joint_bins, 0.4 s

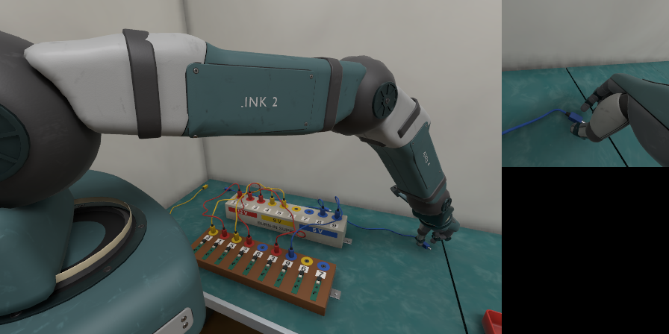R joints 17 87 51 2 26, 774 -184 26, 16 23 -96, 80 -60 -1, 15, tips 15 26 124, 15 68 125, 6 43 74. Torso joints 798. Base. Camera 62 -236 508, 64 66 -39, 70 -71 -6

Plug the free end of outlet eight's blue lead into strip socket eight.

128 139 113 132 127 39 128 128 128 128 128 128 128 128 128 128 128 128 128
